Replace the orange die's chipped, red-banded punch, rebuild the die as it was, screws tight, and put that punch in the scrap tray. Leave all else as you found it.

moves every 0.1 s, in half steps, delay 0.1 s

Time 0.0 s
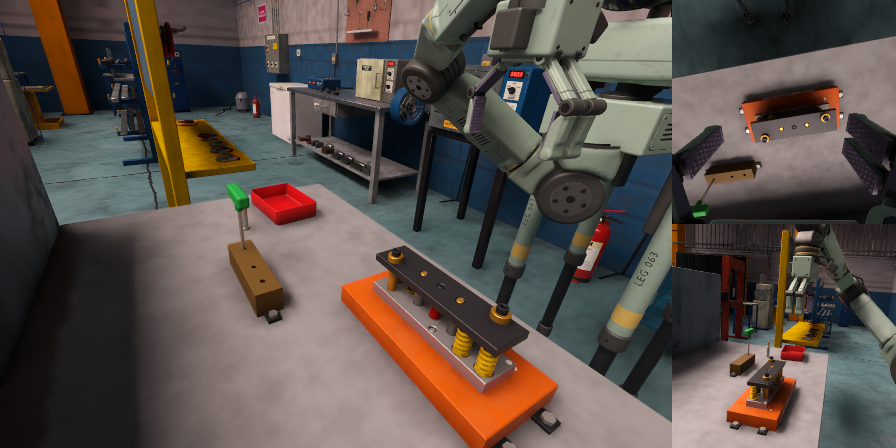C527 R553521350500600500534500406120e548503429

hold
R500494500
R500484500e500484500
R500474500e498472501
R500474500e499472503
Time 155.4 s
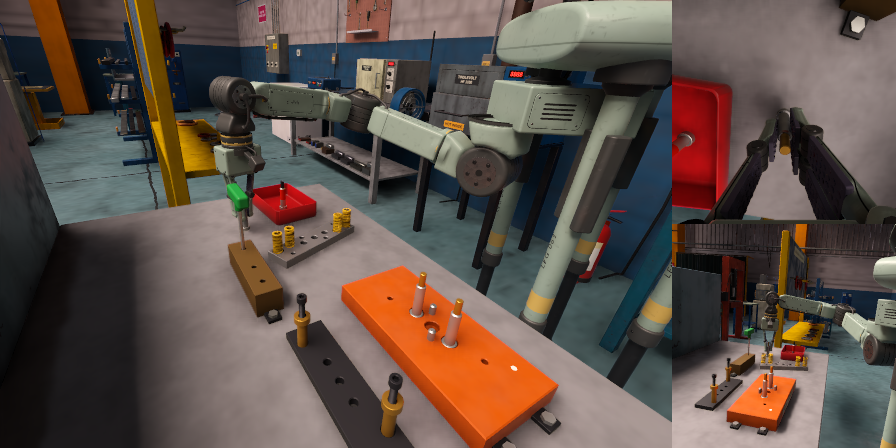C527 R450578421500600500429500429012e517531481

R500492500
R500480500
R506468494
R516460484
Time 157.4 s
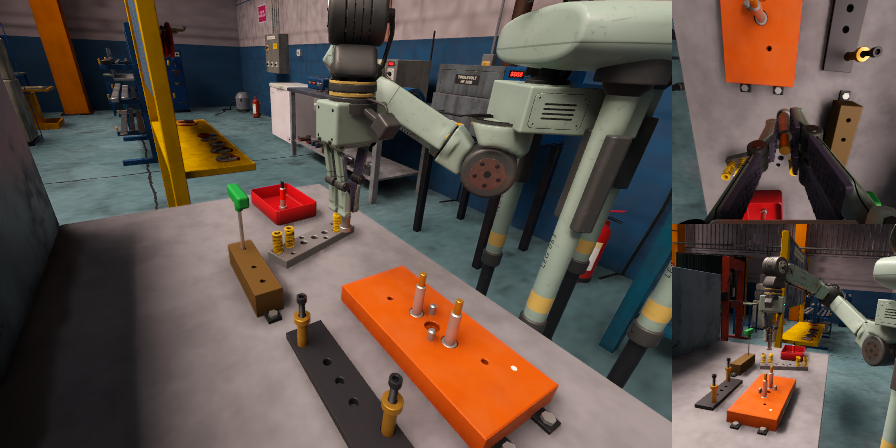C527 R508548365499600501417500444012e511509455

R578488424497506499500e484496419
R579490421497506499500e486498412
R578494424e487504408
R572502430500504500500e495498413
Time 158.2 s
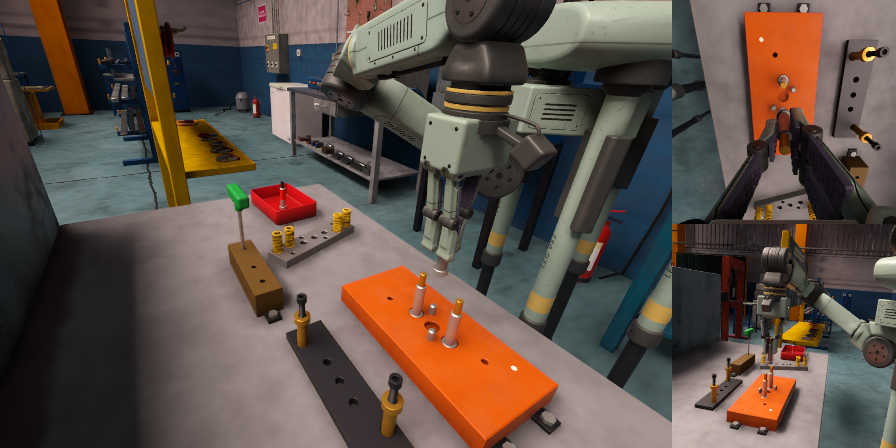C527 R537549338499600500414500450012e507507422

R500568500
R498566501
R500552500
R500536500
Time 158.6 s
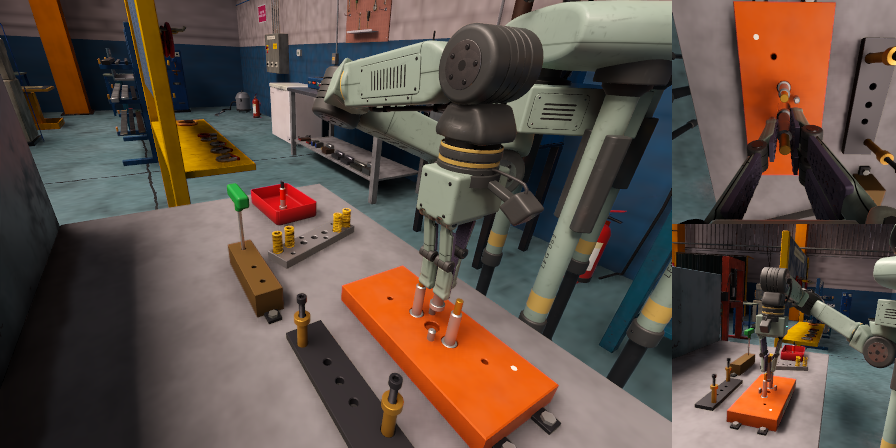C527 R537563338500600500414500450012e503517420

R500520500
hold
hold
hold
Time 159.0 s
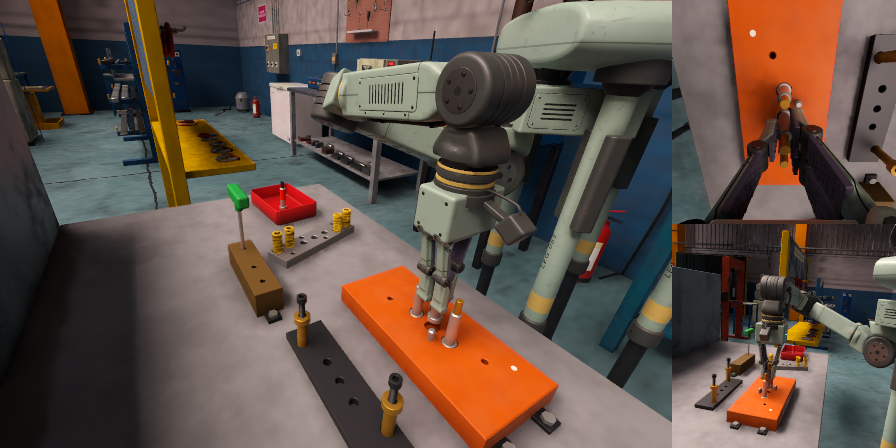C527 R537567337500600500414500449012e502519420

R499508503
R499518503
R501520502498500501500
R500518500
R500514500
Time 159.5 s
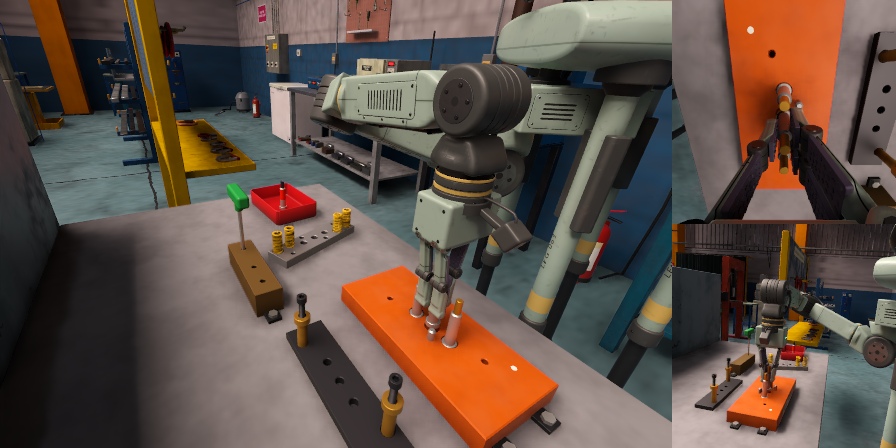C527 R537570338500600500414499449012e502520421

R500512500
hold
R500502500
hold
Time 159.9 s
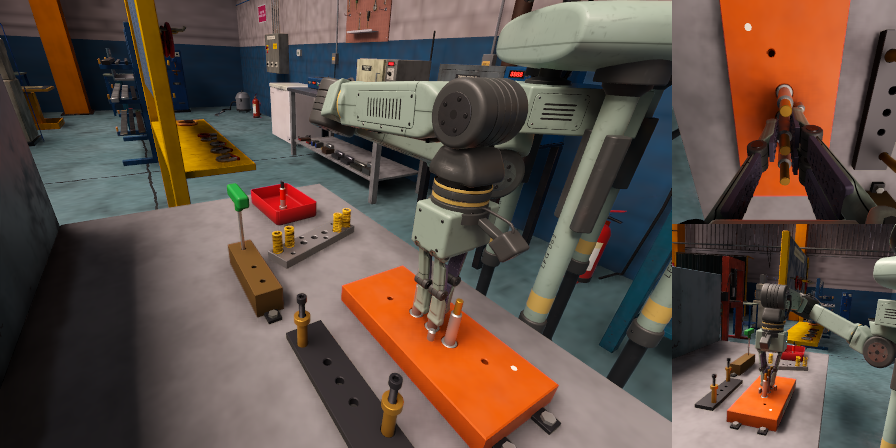C527 R537572338499600499414499449012e501521421

hold
R500500500500500500540
R500500500500500500540
R500500500500500500540
R500500500500500500540
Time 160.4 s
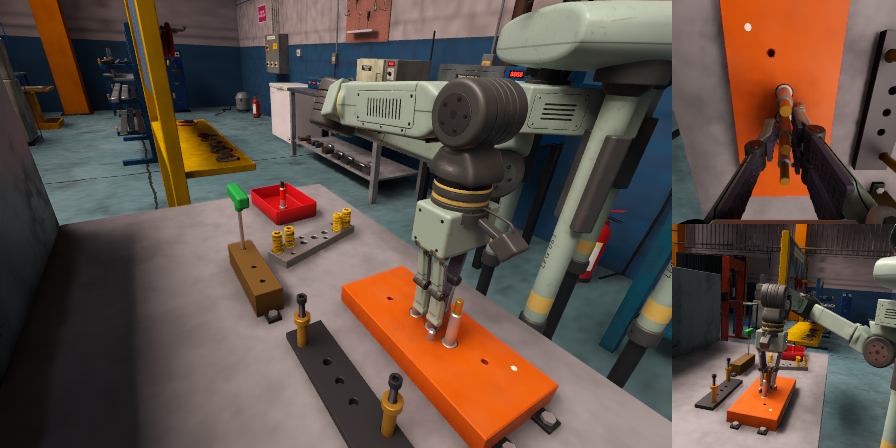C527 R537572338499600499414499450019e501521421

R500500500500500500540
R500500500500500500540
hold
hold
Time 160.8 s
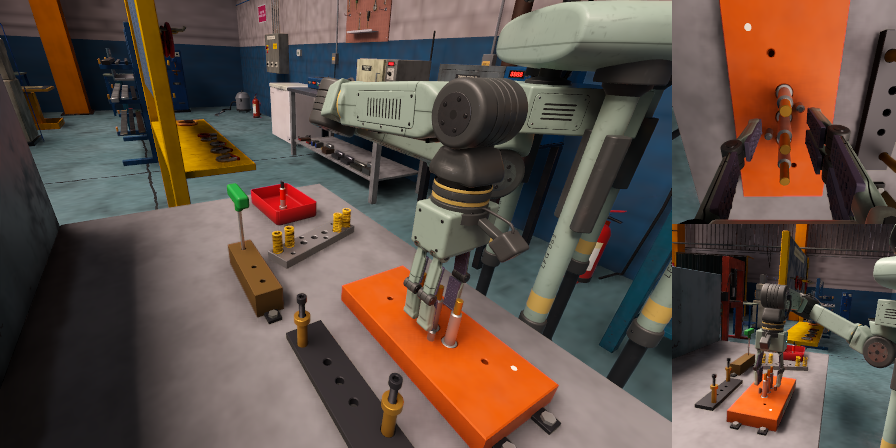C527 R537572338499600499414499450054e501521421

hold
hold
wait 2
R500492500
R500480500
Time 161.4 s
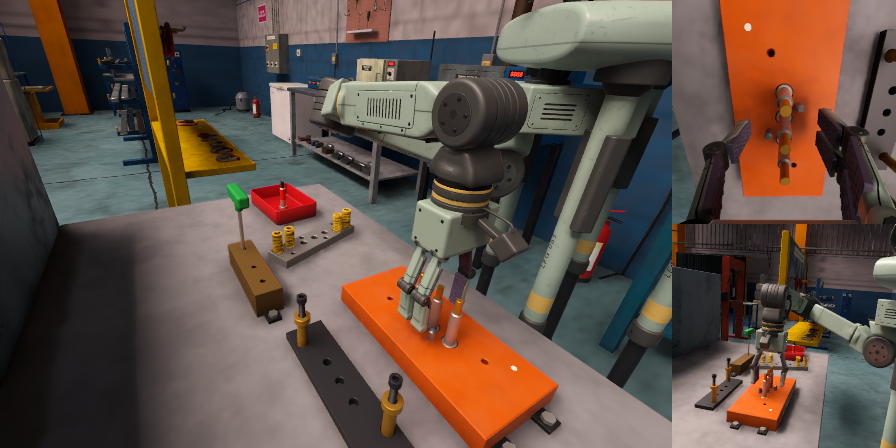C527 R537572338499600499414499450071e501521421

R500460500
R500440500
R499436503
R496444508500496500500
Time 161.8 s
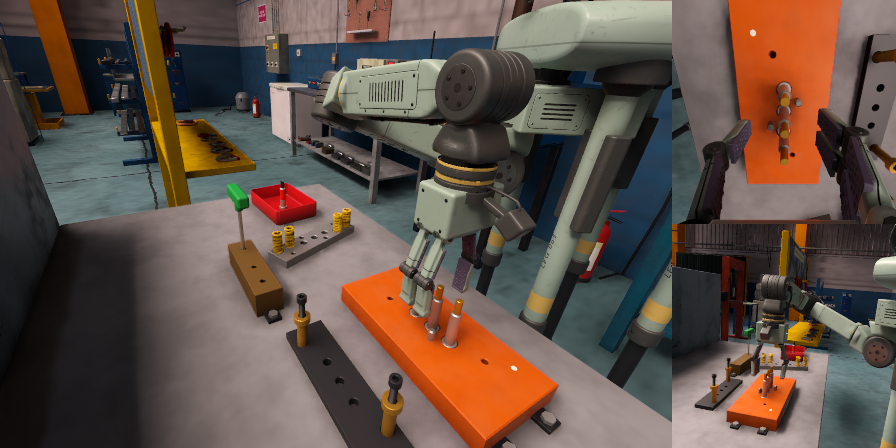C527 R537564338499600499414499449071e503518421

R485460524500488500500
R469476546502478499500
R455488567502464499500
R446500581501450502500e492530585
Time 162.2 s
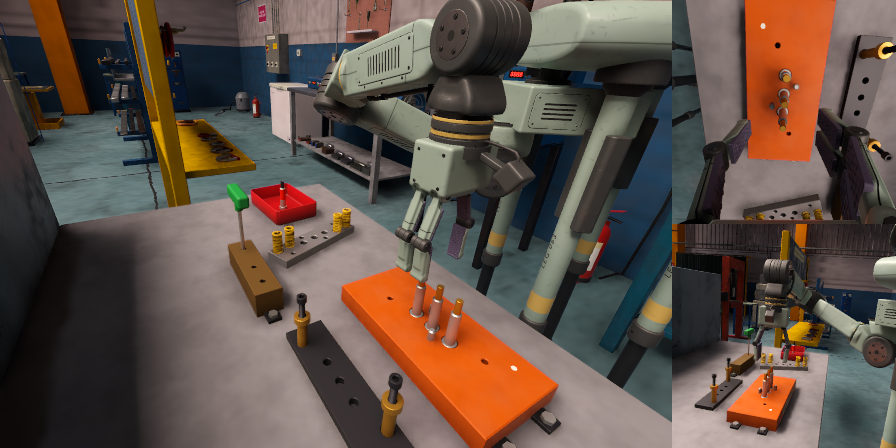C527 R533555343500600499419499442071e503516426

R439508591501436502500e502524602
R439514591503424501500e514514607
R439518591503412501500e522512606
R444520586502406499500e514540588
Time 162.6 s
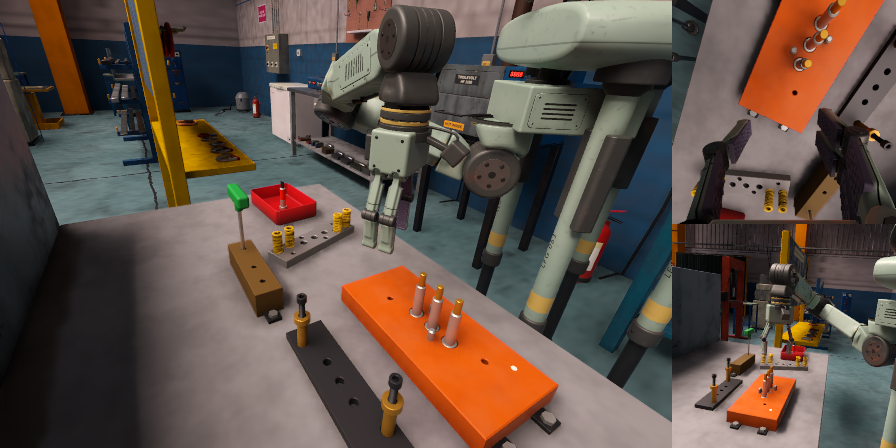C527 R521556362499600499453499412071e503521447

R444520586502402499500e514550580
R442524586503402501500e536514589
R439526591503406501500e558480601
R440526593501416502500e568470593
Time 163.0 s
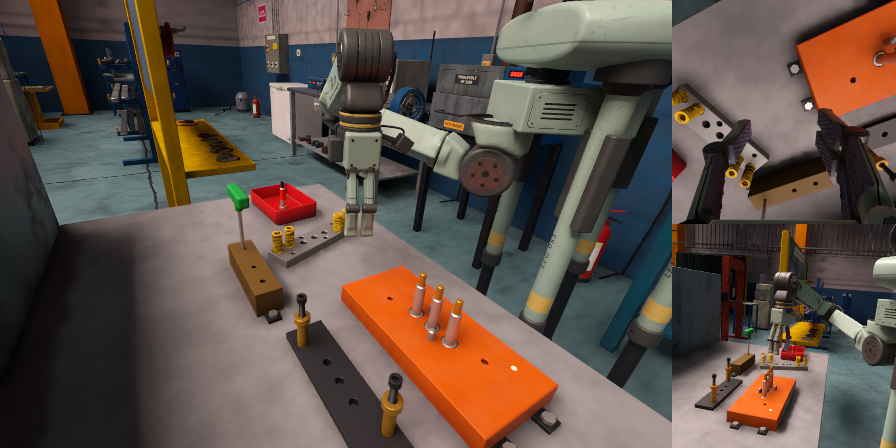C527 R509561380500600499521499402071e508528466

R443524588501430502500e560488579
R446524581501446502500e540518558
R455522567503460501500e534512546
R468516549503474501500e528494529
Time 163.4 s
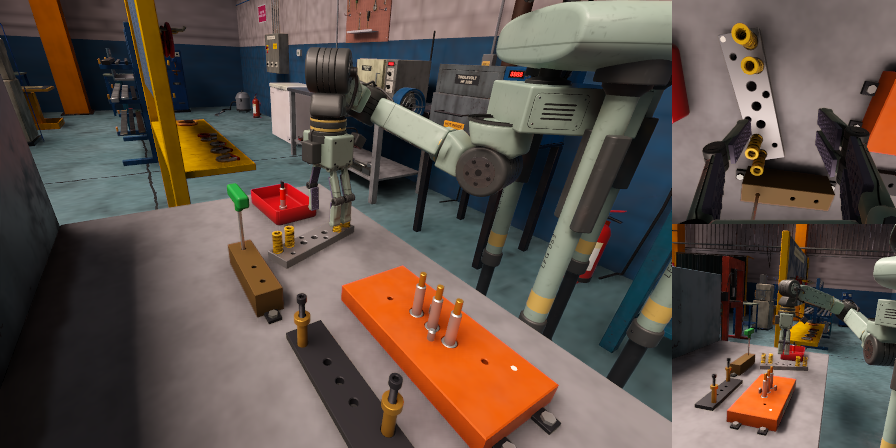C527 R496566399500600499567499426071e520527484

R482508527501484502500e518494517
R493504511
hold
hold
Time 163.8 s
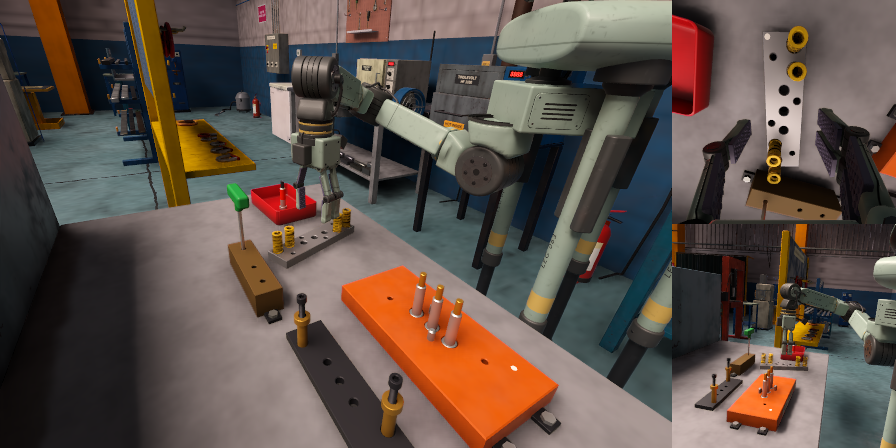C527 R491568406500600500577500436071e525527488

hold
hold
R499510498
R499524498
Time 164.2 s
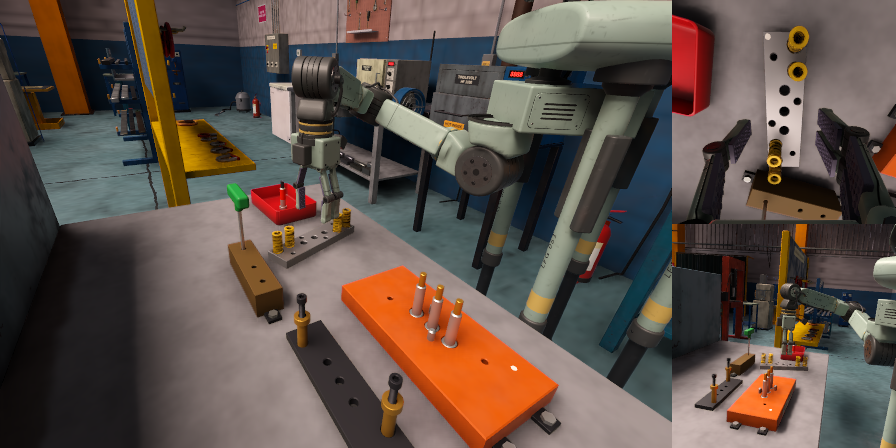C527 R491569406500600500576500435071e525527488

R499546498
R498560501
R500560500
R500550500500502500500
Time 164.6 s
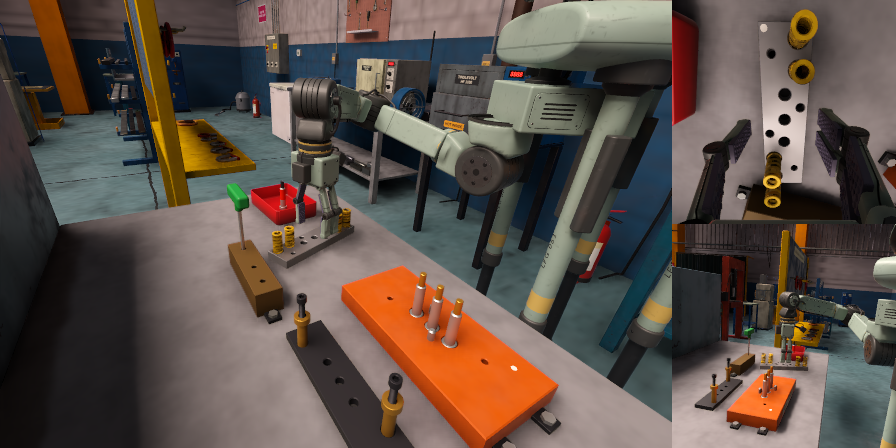C527 R491579406500600500576500436071e524531489

R500536500
R500524500
R500510500
hold
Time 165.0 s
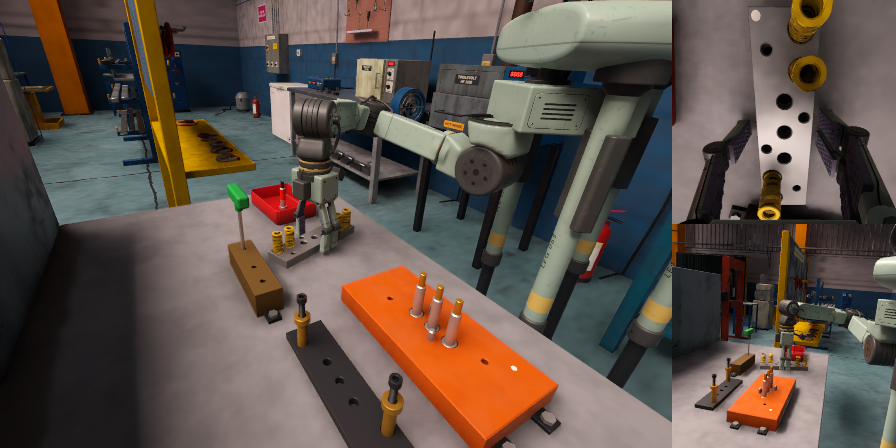C527 R491586406500600500576500435071e523535490

hold
R500502500
R499504498
R499504498
hold
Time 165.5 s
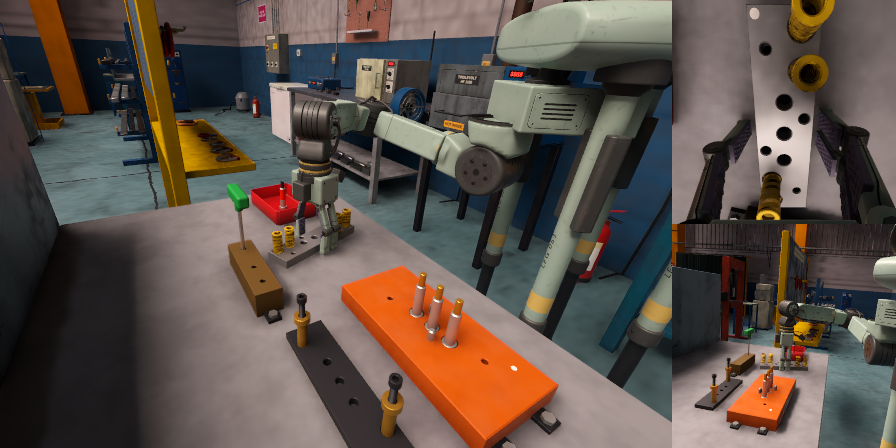C527 R491586406500600500576500435071e523535490

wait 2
R500500500500500500460
R500500500500500500460
R500500500500500500460
R500500500500500500460
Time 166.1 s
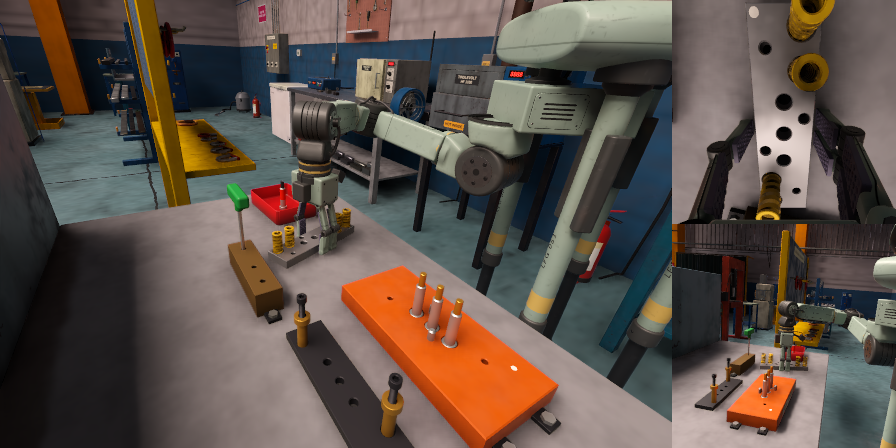C527 R491586406500600500576500435064e523536490

R498502501500500500460
R498502501500500500490
R500502500500500500490
R500502500500500500490
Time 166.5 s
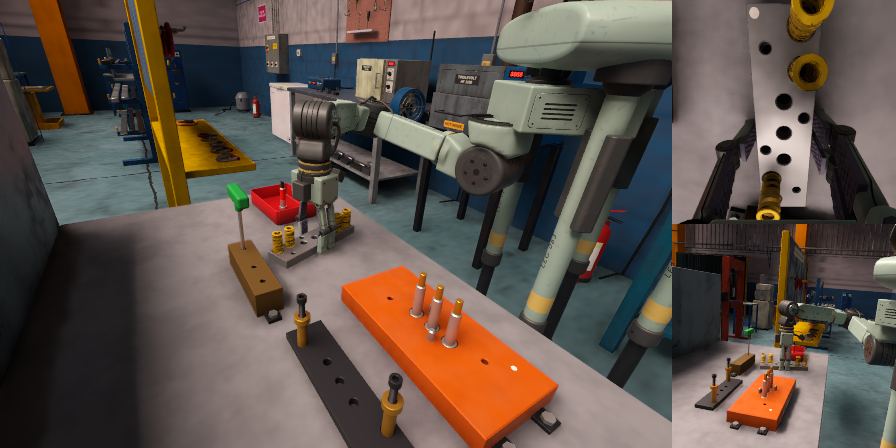C527 R491586406500600500576500435056e523535490

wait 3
R498500501
R498498501
R498496501
R500492500
R500490500
R500486500
R498482501
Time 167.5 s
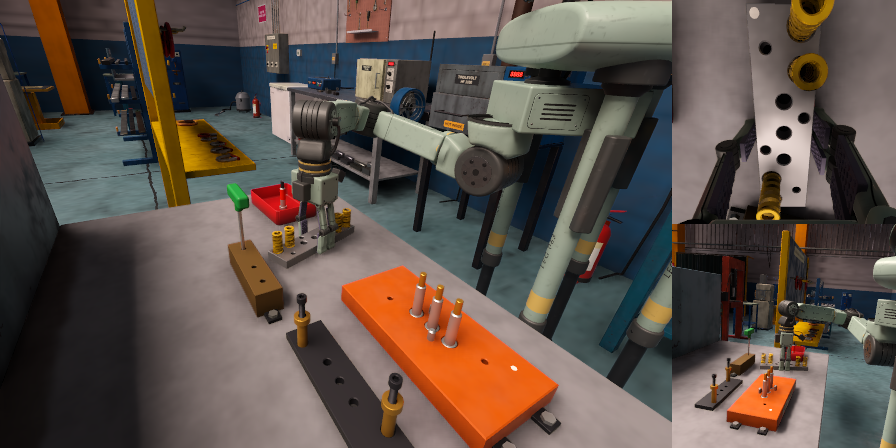C527 R491586406500600500576500435056e523535490

R500476500
R502476499
R502476499
R500466500
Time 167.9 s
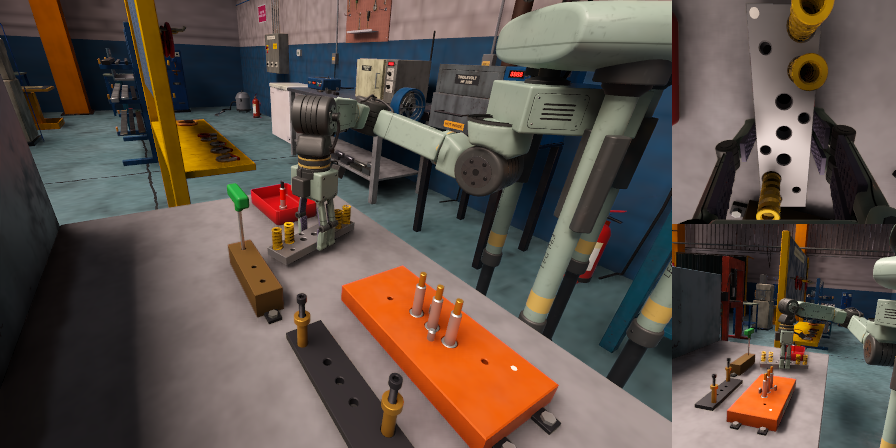C527 R491584406500600500576500435056e523534490

R500466500
R502472499
R500476500
R500476500
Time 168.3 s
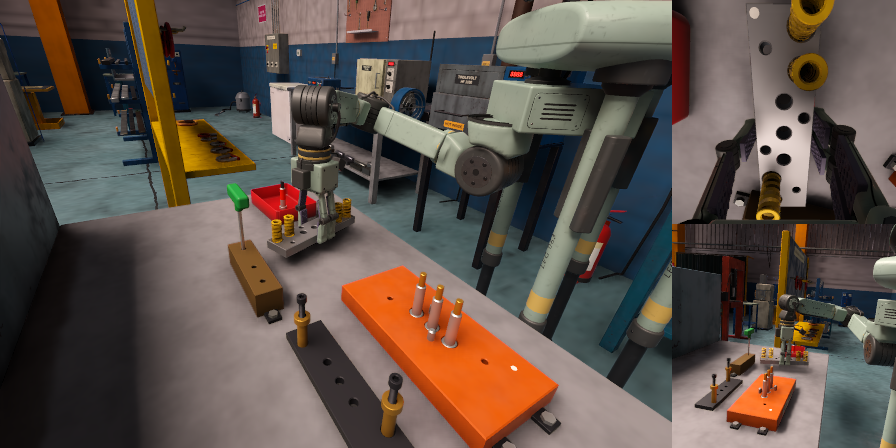C527 R491580406500600500576500435056e523532489

R500478500
R502480499
R502482499
R502484499
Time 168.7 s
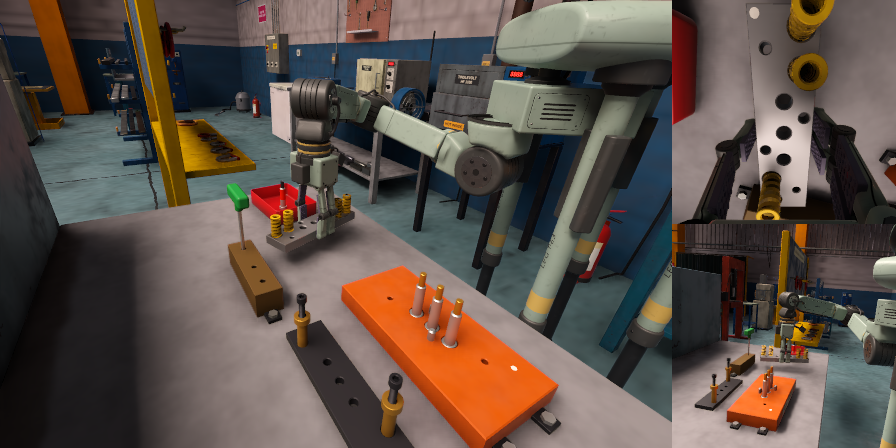C527 R491577406500600500576500435056e523531489

hold
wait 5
R503490501
hold
hold
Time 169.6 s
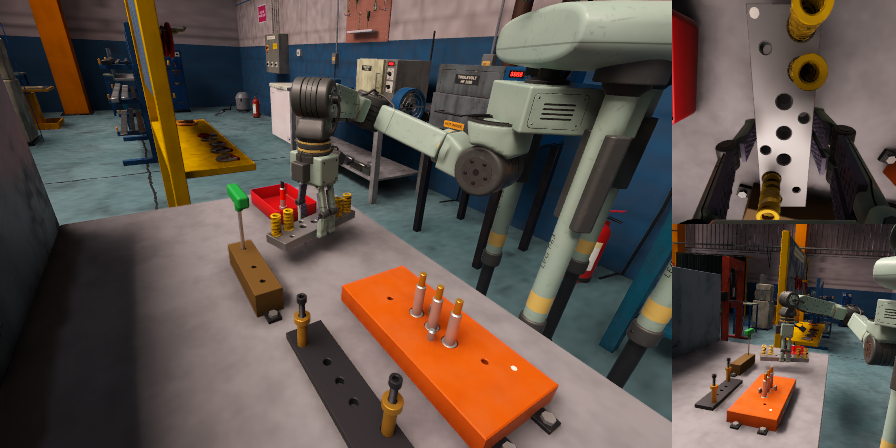C527 R491577406500600500576500435056e524531489

hold
R502486499
R502484499
R500482500
R500480500
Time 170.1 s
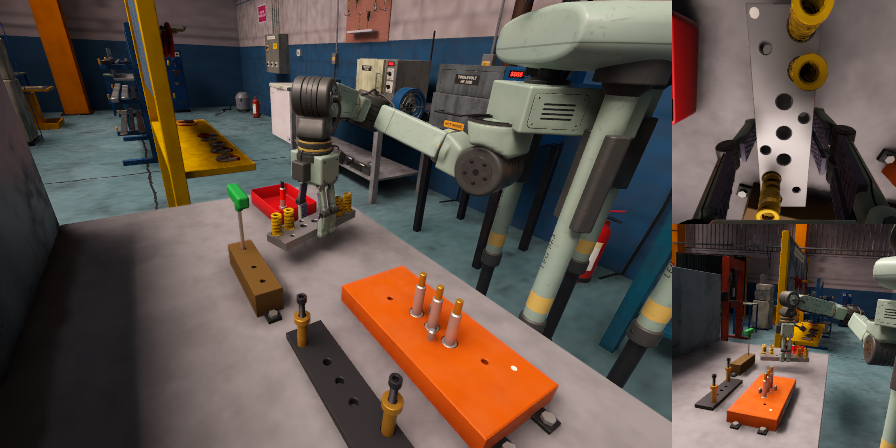C527 R491576406500600500576500435056e524531489

R500476500
R502474499
R502474499
R504474499500502500500
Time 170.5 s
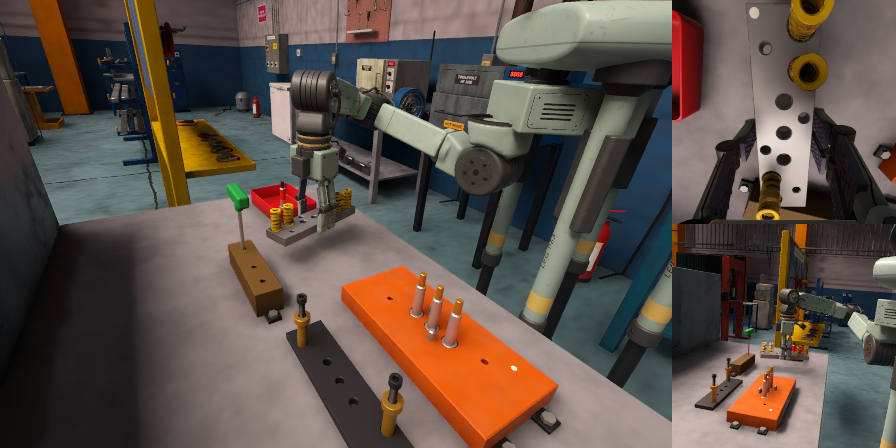C527 R491573405500600500576500435056e524529488

R505474496500506500500
R507474489500512500500
R511476484500518500500
R516476478500522500500
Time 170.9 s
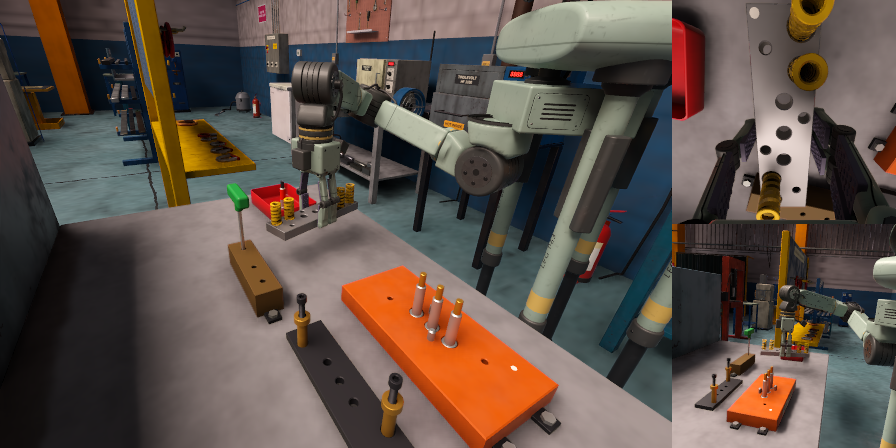C527 R492570404500600500573500431056e523527487

R519474475500528500500
R522472470500534500500
R525474462500534500500
R529474455500536500500e494458470
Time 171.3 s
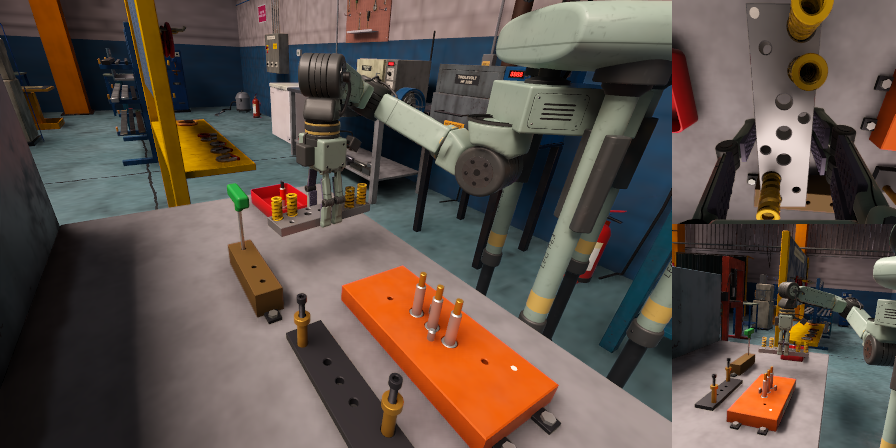C527 R496567399500600500556500417056e523521484

R534474451500536500500e489466468
R538474448498536501500e477488463
R537474446498536501500
R537476446499536498500e477486455
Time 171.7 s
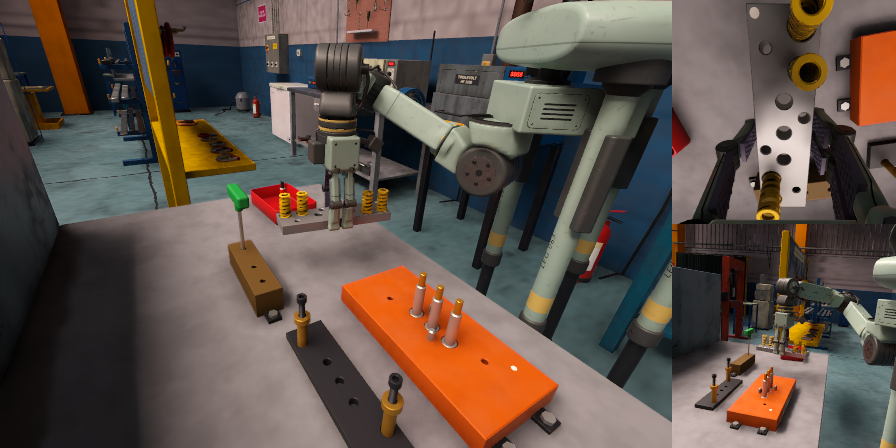C527 R503563389500600500531500405056e520516477

R538474443499538498500e473490450
R537474446500536500500e471498449
R537474446500536500500e472496446
R539476445500536500500e471500444
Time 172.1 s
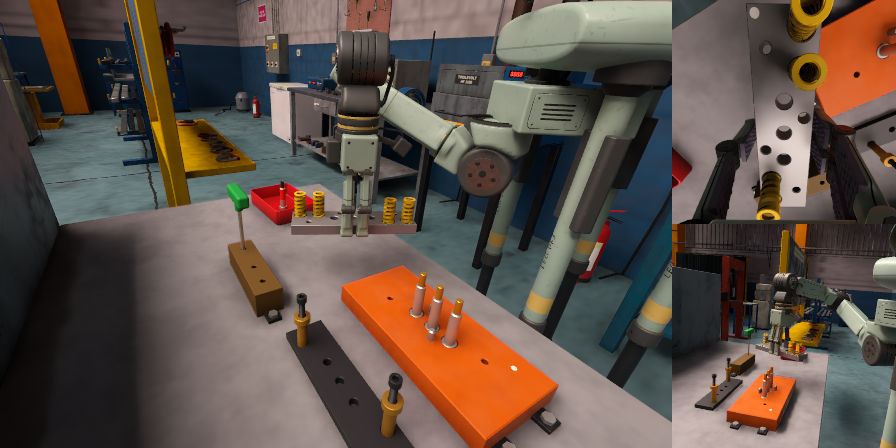C527 R510560377500600500504500400056e514513466

R537480446500536500500e476498445
R537482446499536498500e486486446
R537484446499536498500e485490442
R539486445498538501500e484494440
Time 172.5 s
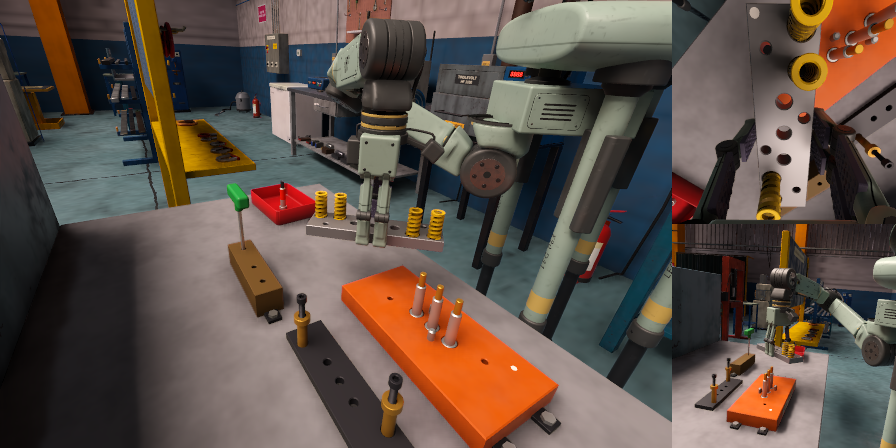C527 R518558365500600500476500403056e509512454

R537490446498536501500e481506437
R539490445500536500500e487500435
R538490448499536498500e493494439
R534490451497536499500e492500444
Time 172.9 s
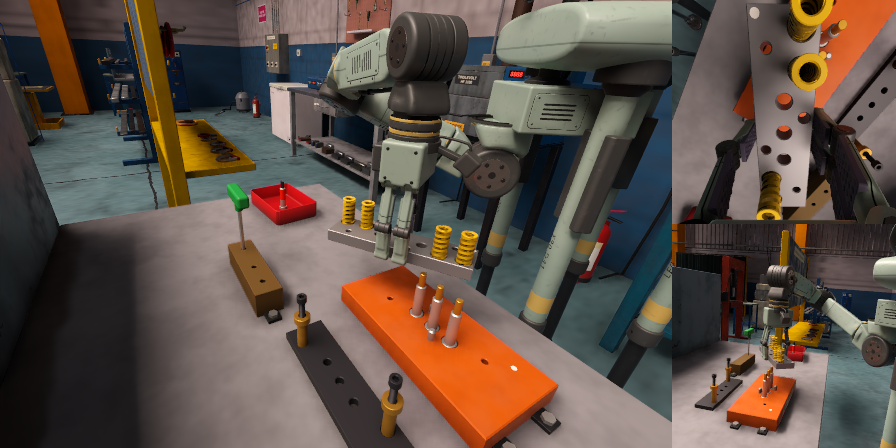C527 R526558353500600500449500414056e506512440

R529490455500538500500e496498449
R527490460500536500500e499498452
R525488467500534500500e496506457
R521488474498530501500e498504467
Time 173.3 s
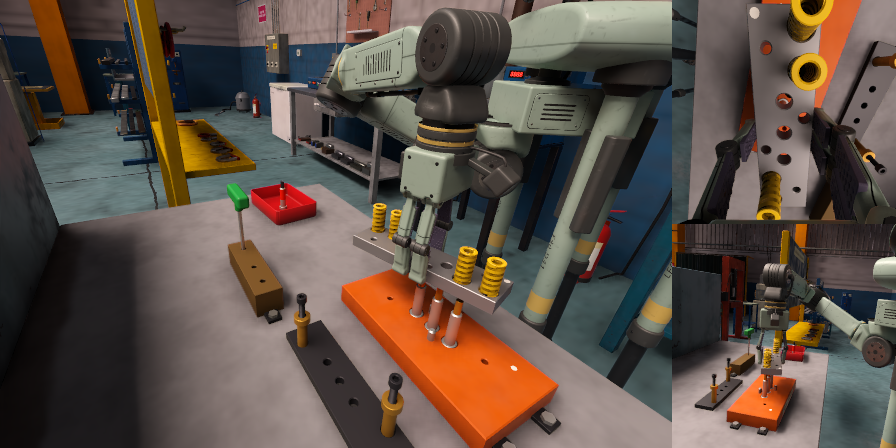C527 R533558343500600500427500431056e505512428

R514490479497526499500e501500477
R511490484499520498500e499502479
R509490489500512500500e498506482
R506490494500506500500e497510484
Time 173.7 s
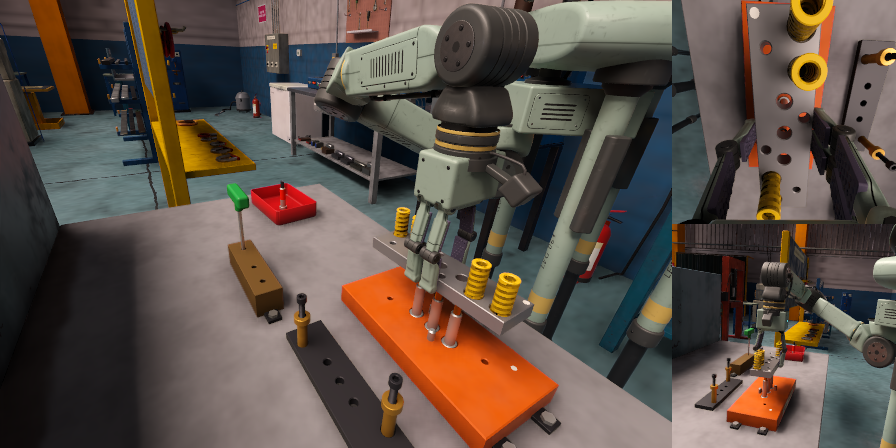C527 R536557338501600500415500447056e504513422

hold
hold
hold
R502490499
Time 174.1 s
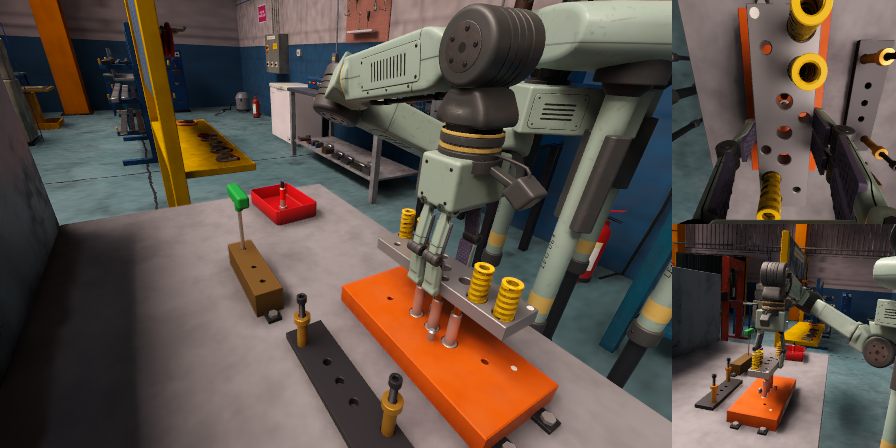C527 R537558338501600500414501450056e504515420

R502494499
R501498502
R501500502
R501504502
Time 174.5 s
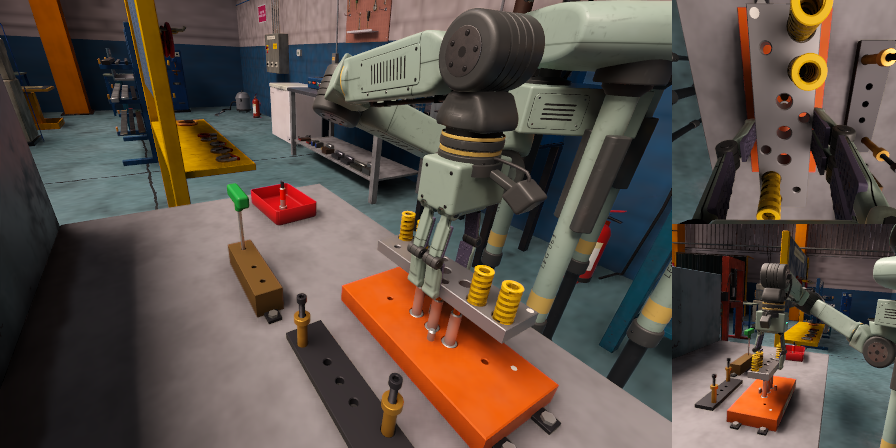C527 R537559337501600500414500450056e504516420

R503506501
R503508501
R500510500
R500510500
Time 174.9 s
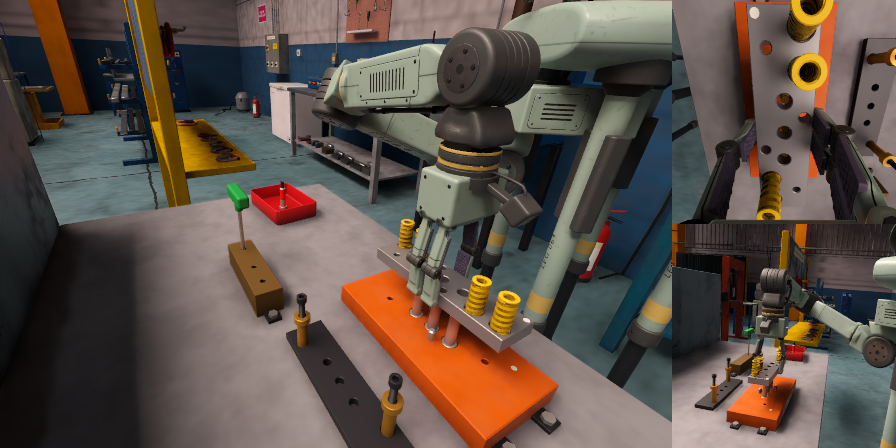C527 R537562338501600500414500450056e503517420

R501510502
R501508502
R501508502
R502510499
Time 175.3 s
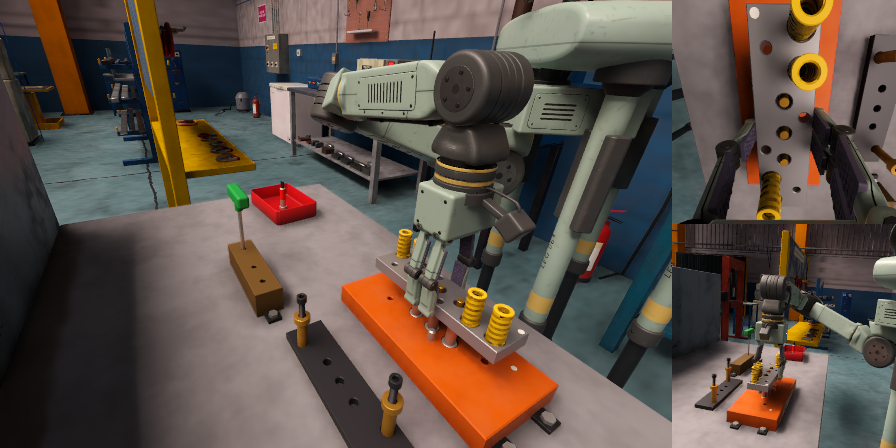C527 R537567338501600500414500450056e502519420

R502510499
R502508499
R501508502
R501510502
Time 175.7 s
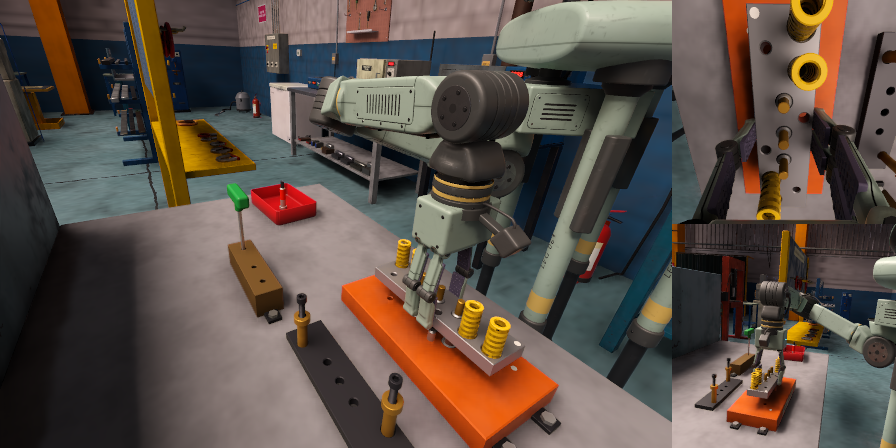C527 R537571337501600500414500450056e502521420

R500510500
R502508499
R503506501
R503506501
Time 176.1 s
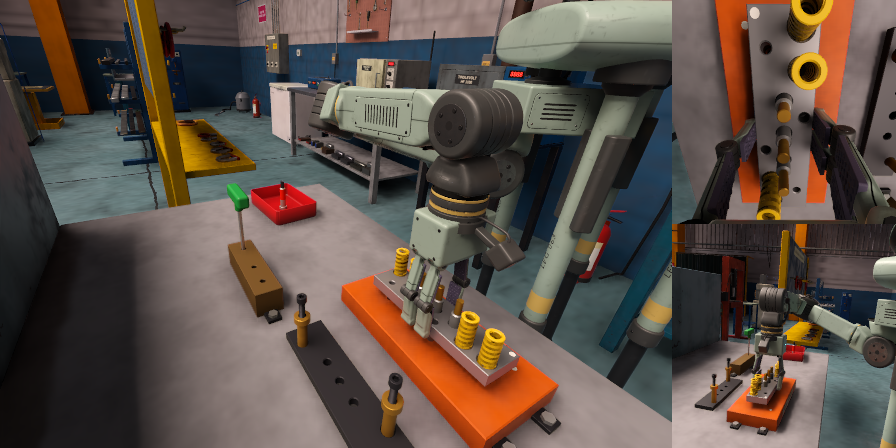C527 R537575338500600500413500450056e501522420

R502504499500500500500
R502498499
R502494499
R502492499
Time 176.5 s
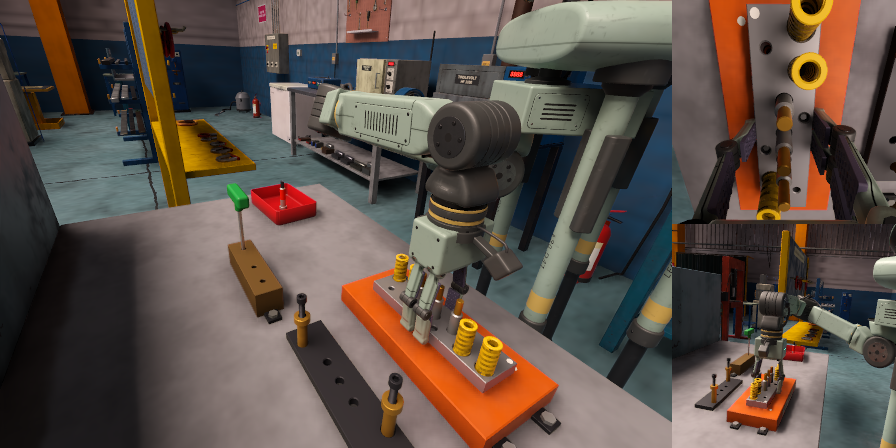C527 R537578338500600500413500450056e501523420

hold
hold
R502500499498500501516
hold
hold
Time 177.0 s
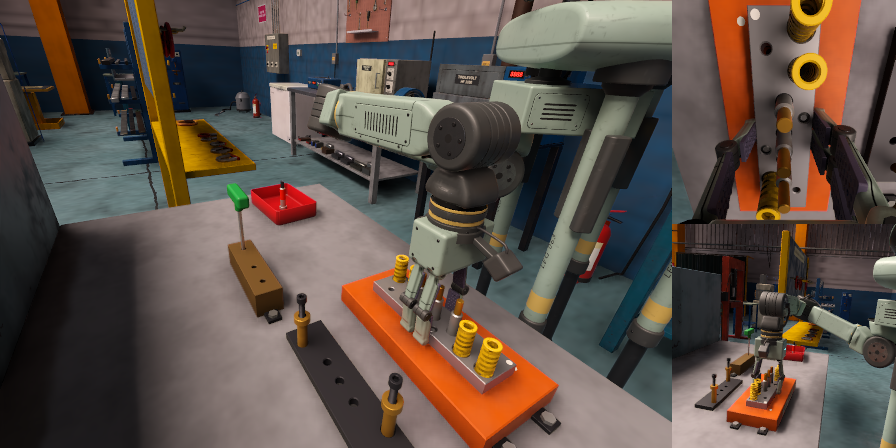C527 R537578337500600499413500450058e501524420

hold
hold
hold
R501492502
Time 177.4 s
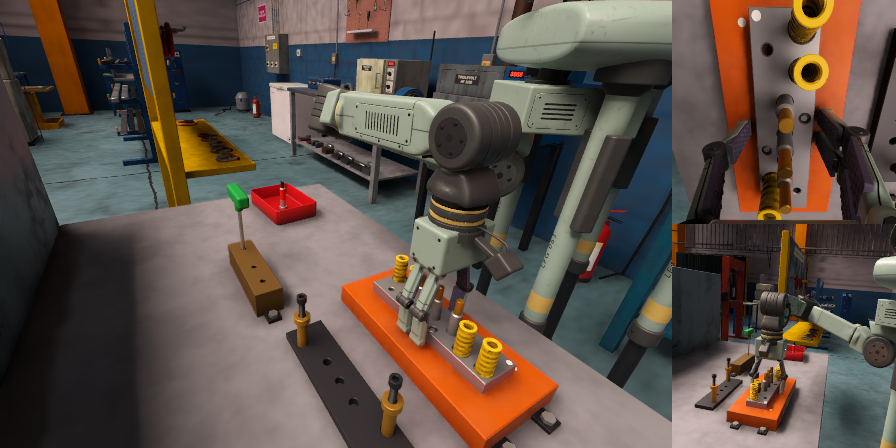C527 R537578337500600499413500450072e501524420

R500480500
R500460500
R500436500
R500426500
